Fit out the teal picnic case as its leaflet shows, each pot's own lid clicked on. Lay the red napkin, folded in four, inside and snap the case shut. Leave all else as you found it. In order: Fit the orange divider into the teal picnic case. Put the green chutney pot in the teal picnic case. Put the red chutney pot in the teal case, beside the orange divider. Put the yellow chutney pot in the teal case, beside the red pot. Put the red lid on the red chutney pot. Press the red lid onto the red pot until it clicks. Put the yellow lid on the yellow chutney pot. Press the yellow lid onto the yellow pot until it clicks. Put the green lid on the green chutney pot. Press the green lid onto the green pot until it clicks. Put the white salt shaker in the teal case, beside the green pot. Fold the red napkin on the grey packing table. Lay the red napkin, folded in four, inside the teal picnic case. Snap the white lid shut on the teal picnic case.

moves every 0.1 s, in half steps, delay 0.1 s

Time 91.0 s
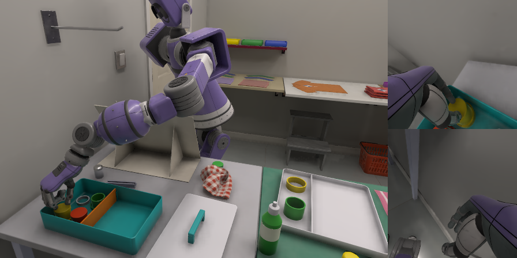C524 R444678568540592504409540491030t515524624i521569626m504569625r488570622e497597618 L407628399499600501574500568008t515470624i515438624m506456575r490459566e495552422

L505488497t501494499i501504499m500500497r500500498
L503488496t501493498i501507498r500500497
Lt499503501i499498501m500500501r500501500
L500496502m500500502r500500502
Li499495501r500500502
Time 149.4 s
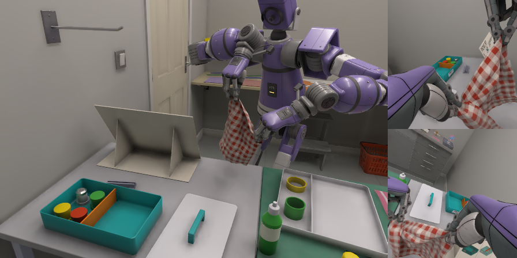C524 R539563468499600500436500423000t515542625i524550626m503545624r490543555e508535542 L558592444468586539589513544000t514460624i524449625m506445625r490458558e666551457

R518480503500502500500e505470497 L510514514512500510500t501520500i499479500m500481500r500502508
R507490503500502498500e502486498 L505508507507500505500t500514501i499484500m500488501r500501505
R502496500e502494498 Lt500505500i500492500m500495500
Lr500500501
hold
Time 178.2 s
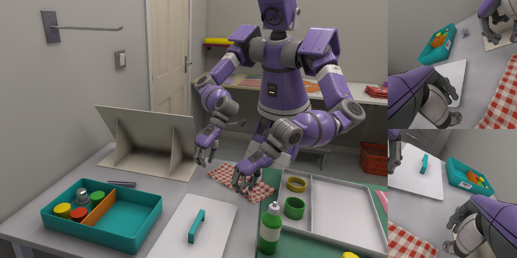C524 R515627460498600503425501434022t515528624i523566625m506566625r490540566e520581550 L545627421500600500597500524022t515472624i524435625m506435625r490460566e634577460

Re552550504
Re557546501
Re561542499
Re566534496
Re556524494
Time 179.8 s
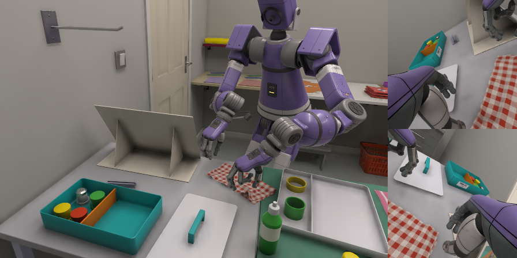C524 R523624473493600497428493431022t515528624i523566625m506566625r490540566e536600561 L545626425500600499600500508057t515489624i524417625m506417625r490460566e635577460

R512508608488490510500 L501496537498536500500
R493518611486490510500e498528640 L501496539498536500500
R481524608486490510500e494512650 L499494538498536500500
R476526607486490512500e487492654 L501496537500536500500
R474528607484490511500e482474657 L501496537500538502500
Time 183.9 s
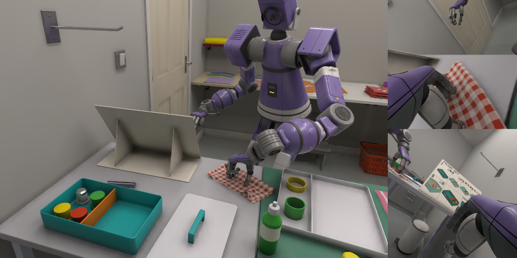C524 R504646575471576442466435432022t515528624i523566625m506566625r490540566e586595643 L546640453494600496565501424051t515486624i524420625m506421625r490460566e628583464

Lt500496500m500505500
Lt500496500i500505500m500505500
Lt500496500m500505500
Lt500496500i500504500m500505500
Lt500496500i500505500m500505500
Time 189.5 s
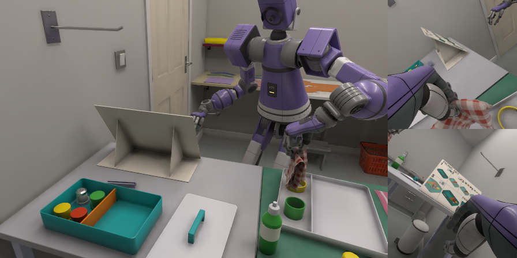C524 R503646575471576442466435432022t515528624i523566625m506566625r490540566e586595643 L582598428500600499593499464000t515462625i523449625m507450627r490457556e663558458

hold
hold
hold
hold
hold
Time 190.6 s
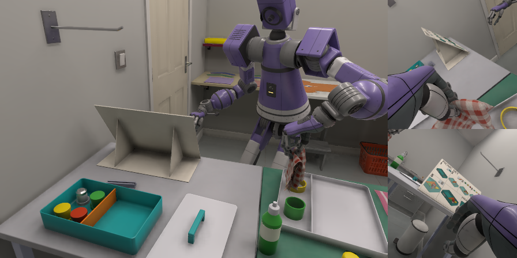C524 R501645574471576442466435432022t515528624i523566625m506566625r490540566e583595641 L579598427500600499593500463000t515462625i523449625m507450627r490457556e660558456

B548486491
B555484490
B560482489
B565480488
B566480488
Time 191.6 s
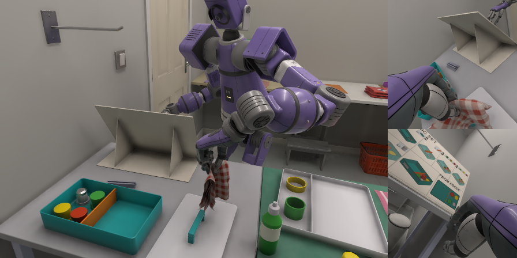C524 R445646555467576445461435435022t515528624i523566625m506566625r490540566e533595616 L512599402501600499590499456000t515462625i523449625m507450627r490457556e595558426

B538489493
B529491495
B518494496
B508498498
hold
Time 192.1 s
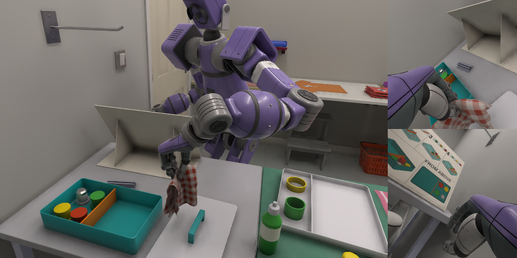C524 R428646550465576445459435436022t515528624i523566625m506566625r490540566e517595609 L490599396501600499589499454000t515462625i523449625m507450627r490457556e574558417

hold
hold
hold
hold
hold
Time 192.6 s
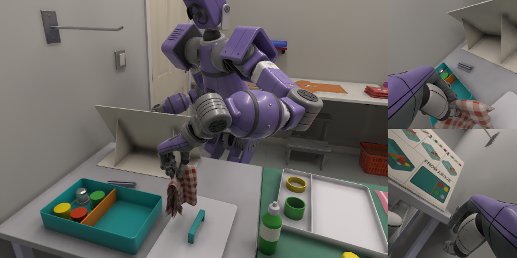C524 R428646550465576445459435436022t515528624i523566625m506566625r490540566e517595609 L491598396500600499589499454000t515462625i523449625m507450627r490457556e574558417

hold
hold
hold
hold
hold
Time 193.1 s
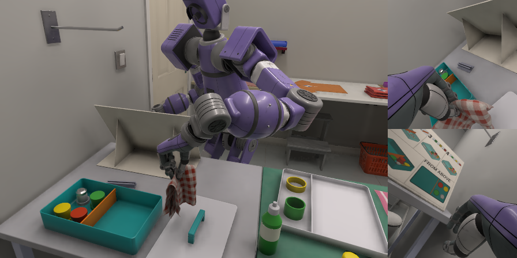C524 R428646550465576445459435436022t515528624i523566625m506566625r490540566e517595609 L491598396500600499589499454000t515462625i523449625m507450627r490457556e574558417

hold
hold
hold
hold
hold
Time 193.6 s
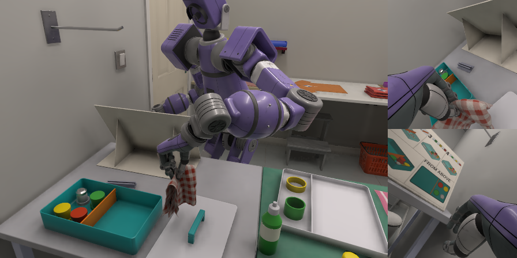C524 R428646550465576445459435436022t515528624i523566625m506566625r490540566e517595609 L491598396500600499589499454000t515462625i523449625m507450627r490457556e574558417

hold
hold
L494516487500494500500
L489534473500488500500
L481554460502482500500
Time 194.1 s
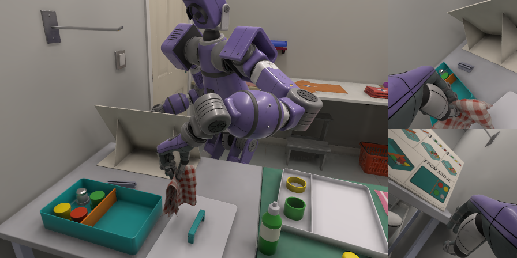C524 R428646550465576445459435436022t515528624i523566625m506566625r490540566e517595609 L490600394500600499590499456000t515462625i523449625m507450627r490457556e573559417

L476562457500480500500
L464566467500482500500
L452562483500486502500
L443554501
L438544515
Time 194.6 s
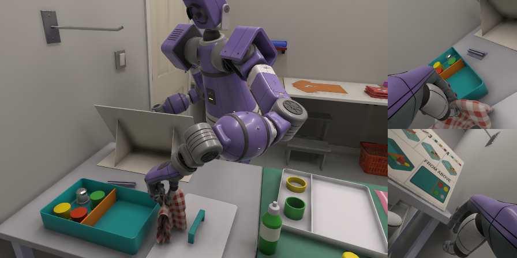C524 R428646550465576445459435436022t515528624i523566625m506566625r490540566e517595609 L482615386500600501595500469000t515462625i523449625m507450627r490457556e564567417

L433534520499498506500
L435524520500498508500
L439522519502500511500
L439522519504500511500
L444524518504500511500
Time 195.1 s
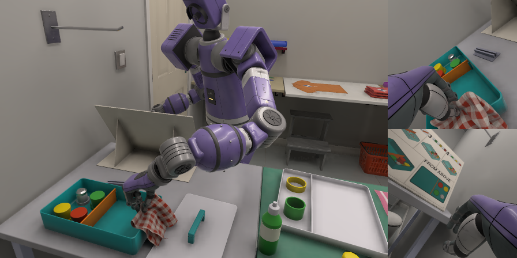C524 R428646550465576445459435436022t515528624i523566625m506566625r490540566e517595609 L464624391494600502595506470000t515462625i523449625m507450627r490457556e550575420

L444524518502500511500
L446528518502500511500
L448528517502500509500
L452530515502500509500
L459532513502500509500
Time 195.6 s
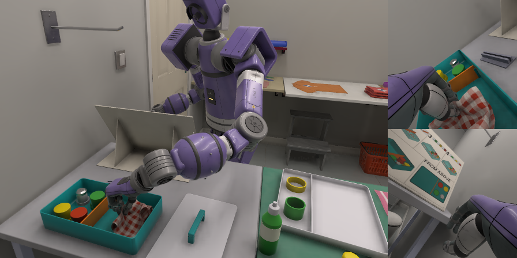C524 R428646550465576445459435436022t515528624i523566625m506566625r490540566e517595609 L451630396486599505594515471000t515462625i523449625m507450627r490457556e540579423

L470534509500500508500
L483530505501500506500
L493520503t501486495i499503499m499505496r500501502
L502508500500500502500t501499498i500494500m499494498r500502506
L507502497t500508499i501487501m499487499r500503507
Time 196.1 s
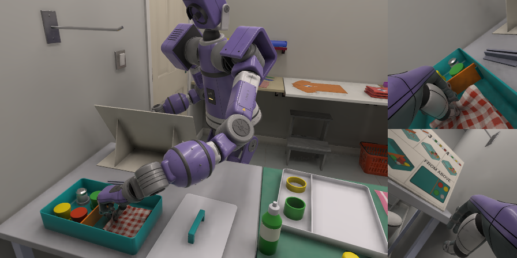C524 R428646550465576445459435436022t515528624i523566625m506566625r490540566e517595609 L444637398480598506593521471000t515461625i523448626m507449626r490458557e533582427

L509496496t500511500i501488500m500487500r500502507
L506480499r500500505
L506462499t500502500i500500499m500499500e521486484
L509438498t500504500i500496500m500496500
L515422495t500502500i500499500m500499500
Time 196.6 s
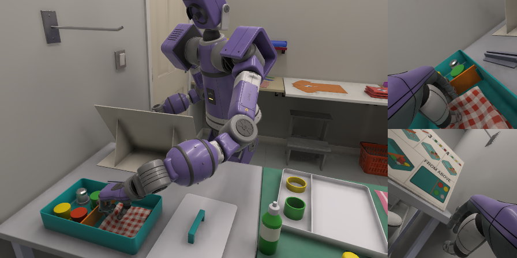C524 R428646550465576445459435436022t515528624i523566625m506566625r490540566e517595609 L446634397480598506593521471020t515471624i524436625m506436626r490460566e536581426

L530416493500500498500t500507500i500493500m500493500
L549420491t500509500i500492500m500492500
L571448489499502494500
L592478489498502489500t500504500
L602496489498502487500
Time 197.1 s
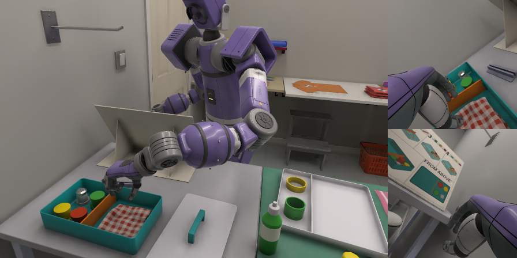C524 R428646550465576445459435436022t515528624i523566625m506566625r490540566e517595609 L456615395482598505594519470038t515479624i524427625m506427626r490460566e549574420

L602502489498504489500
L602504489496504489500
L602504491496504487500e577460500
L602502491496502487500
L602506489498502487500
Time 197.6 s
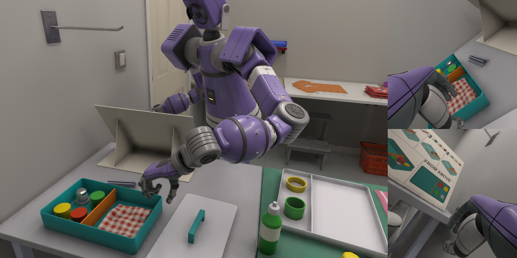C524 R428646550465576445459435436022t515528624i523566625m506566625r490540566e517595609 L483615393492600502594508468040t515481624i524426625m506426626r490460566e570567419

L590516489498502491500
L576524488499502494500
L555530488
L534526490
L515516495
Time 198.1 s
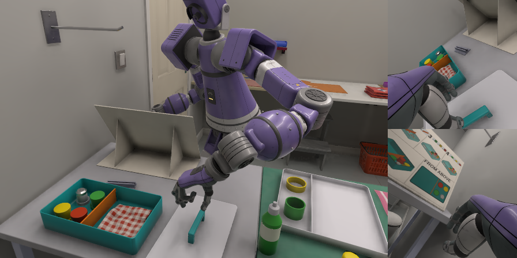C524 R428646550465576445459435436022t515528624i523566625m506566625r490540566e517595609 L505620389499600500594501466040t515481624i524426625m506426626r490460566e585558421

hold
hold
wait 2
L502502500
hold
L502500500
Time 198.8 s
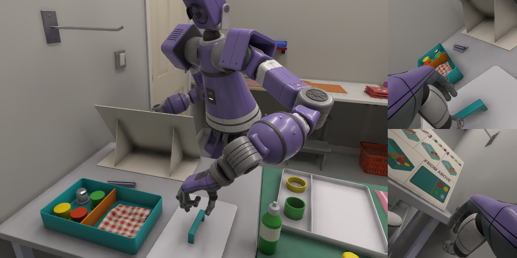C524 R428646550465576445459435436022t515528624i523566625m506566625r490540566e517595609 L507621389500600500594501466040t515481624i524426625m506426626r490460566e585558422

hold
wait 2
L500516500498500498500t500499500i500501500m500501500
L498532500t500496500i500503500m500504500
L498542500i500502500m500502500
L498540500t501489498i499505499m500505498r500500498
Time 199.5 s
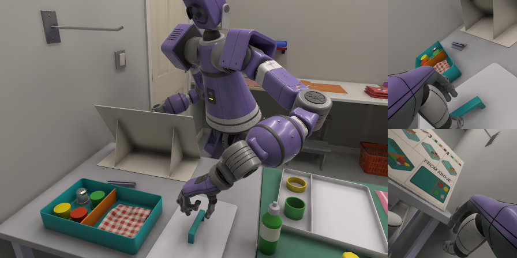C524 R428646550465576445459435436022t515528624i523566625m506566625r490540566e517595609 L507625389501600500594499466036t515479624i524428625m506428626r490460566e584560422

L500536500t500499500i500501500m500502500r500501500
L500528500t500493499i499505500m500505499r500500499
L500516500t499503501i500501501m500500501r500500501
hold
hold
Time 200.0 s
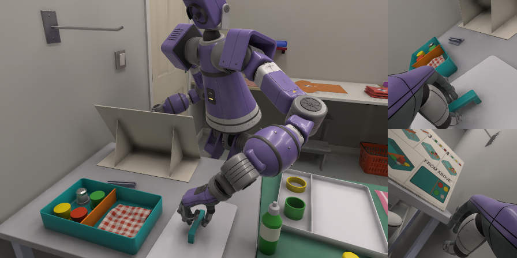C524 R428646550465576445459435436022t515528624i523566625m506566625r490540566e517595609 L506633389501600500594499466029t515475624i523431626m506431625r490460566e582565423

Lt500498500i500504499m500503500
Lt500495500i500507500m500505500
Li500506500m500506500
Lt500496500i500505500m500505500
Lt500496500i500506500m500506500
Lt500496500i500502500m500506500
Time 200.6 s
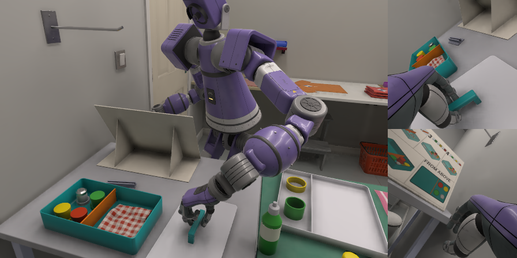C524 R428646550465576445459435436022t515528624i523566625m506566625r490540566e517595609 L506632389501600500594499466018t515470624i523438626m506437626r490460566e582565423

Lt500496500m500506500
Lt501495499i500504499m500502499
Lt501486495i499509497m499506496r500500497
Lt502478492i498512496m499509495
Lt502477491m499510494r500500497
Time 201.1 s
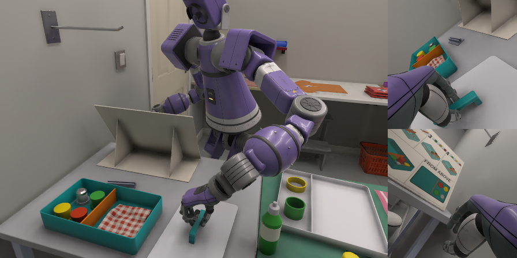C524 R428646550465576445459435436022t515528624i523566625m506566625r490540566e517595609 L506633389501600500594499466011t515468624i524441626m506441625r490460564e582565423

Li498512496m499511495r500500497
Lr500500497
Lm500511495r500500497
Lr500500497
L500496500
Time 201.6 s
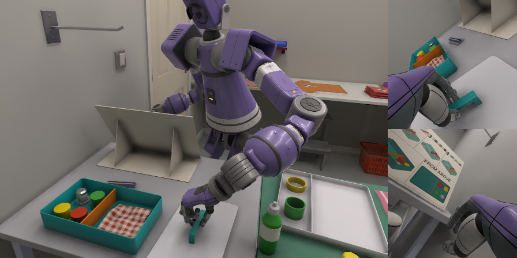C524 R428646550465576445459435436022t515528624i523566625m506566625r490540566e517595609 L506633389501600500594499466011t515467624i524442626m506441625r490460560e582565423

L500478500i497512495r500499498
L500454500
L500428500
L498416500t503477492r500499498
L487418502500492500500
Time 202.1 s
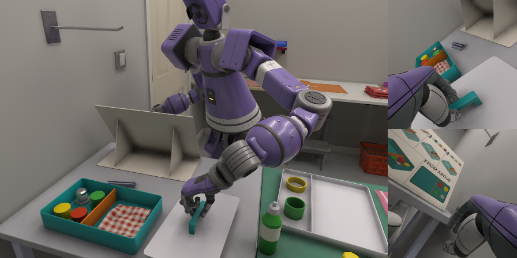C524 R428646550465576445459435436022t515528624i523566625m506566625r490540566e517595609 L506620389501600500594499466011t515467624i523442625m507441625r490458557e585558422

L473432503500482500500
L460464507500472500500
L449488509500466500500
L443500512500462500500
L441500509500462502500
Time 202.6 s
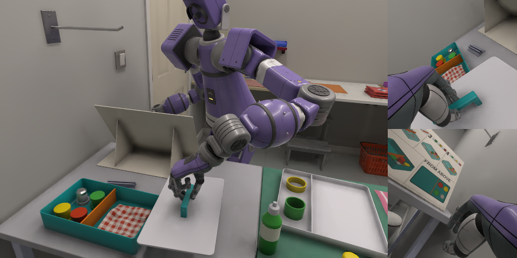C524 R428646550465576445459435436022t515528624i523566625m506566625r490540566e517595609 L497611391501600499599499487011t515467624i523442625m507441625r490458556e585555421

L443500510500462502500e477516494
L445500510500462500500
L443500510500462500500
L443500510500460500500
L443500510500462502500
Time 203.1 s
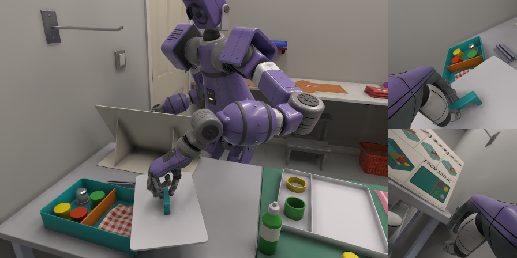C524 R428646550465576445459435436022t515528624i523566625m506566625r490540566e517595609 L483611393501600500598499521011t515467624i523442625m507441625r490458556e577561419

L443500510500462502500
L443500510500460500500
L443500510500460500500
L443500510500462500500
L443500510500462500500
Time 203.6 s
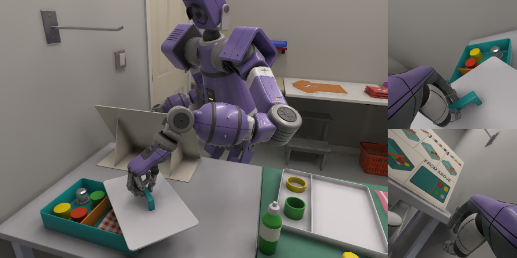C524 R428646550465576446459435436022t515528624i523566625m506566625r490540566e517595609 L466611396501600500583499556011t515467624i523442625m507441625r490458556e560573420

L444500508498462500500
L443502510498462500500
L443500510500460502500
L443500510500462500500
L443500510500462500500
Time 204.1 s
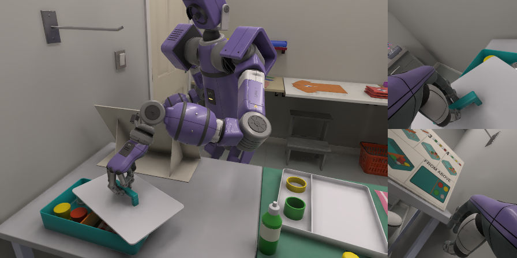C524 R428646550465576446459435436022t515528624i523566625m506566625r490540566e517595609 L453612397500600501561499579011t515467624i523442625m507441625r490458556e544578422

L443500510498462500500
L448502508498464500500
L454502508498468500500
L466508506500478500500
L478512506500486500500
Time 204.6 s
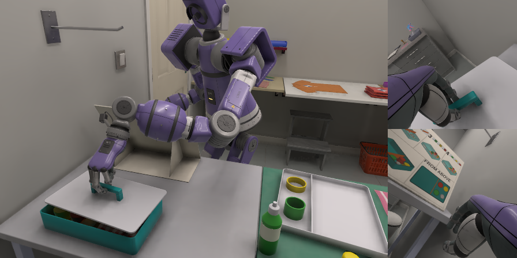C524 R428646550465576446459435436022t515528624i523566625m506566625r490540566e517595609 L440612400501600500534500594011t515467624i523442625m507441625r490458556e524579429

L491510502
hold
hold
hold
L501502494498498502500
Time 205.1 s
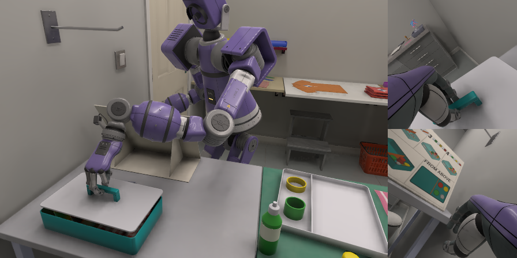C524 R428646550465576445459435436022t515528624i523566625m506566625r490540566e517595609 L438614400501600500530500595011t515467624i523442625m507441625r490458556e519580431

L500506488496496501500
L502510490
L500510498498498500500
L500508502498500500500
L498506502
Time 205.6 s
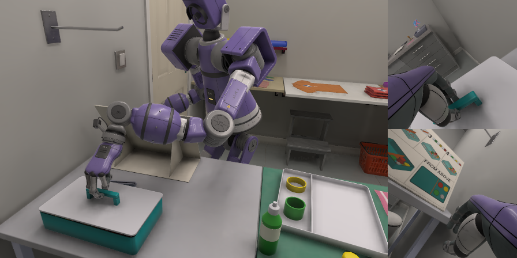C524 R428646550465576445459435436022t515528624i523566625m506566625r490540566e517595609 L438616398500600498528502596011t515467624i523442625m507441625r490458556e520580431

L497502506
L496500509e498496500
L494500511e496496499
L494500509
L497504506502500500500
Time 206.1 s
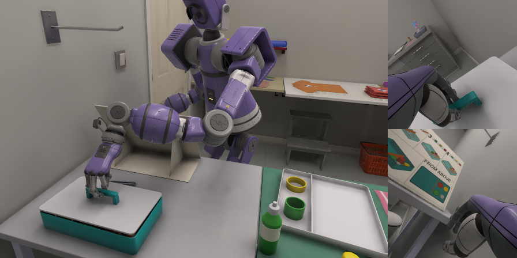C524 R428646550465576445459435436022t515528624i523566625m506566625r490540566e517595609 L437617400501600497528502596011t515467624i523442625m507441625r490458556e519580431

L498504502504500501500
L500508500506500501500
L500508498
hold
L500502500502500500500
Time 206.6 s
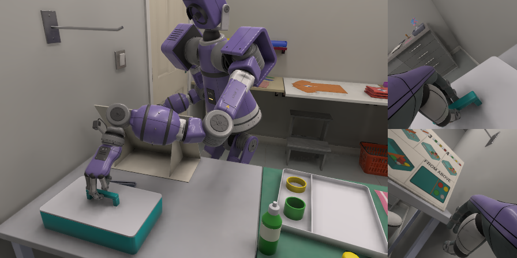C524 R428646550465576445459435436022t515528624i523566625m506566625r490540566e517595609 L437618400500600500528500596011t514467624i523442625m507441625r490458556e519580432

hold
hold
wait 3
L500506502t505473489i498514495m499513494r500499500
L500510502t506465483i497518493m498517492
L500514502t506464482m498517491
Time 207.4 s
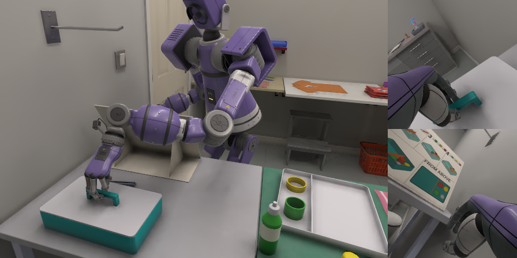C524 R428646550465576445459435436022t515528624i523566625m506566625r490540566e517595609 L437618400500600501528499596011t515467624i523442625m507441625r490458556e519580432

L500520500t506464482i497519492
L500524500
L502528500
L500530500t506464482
L500532502
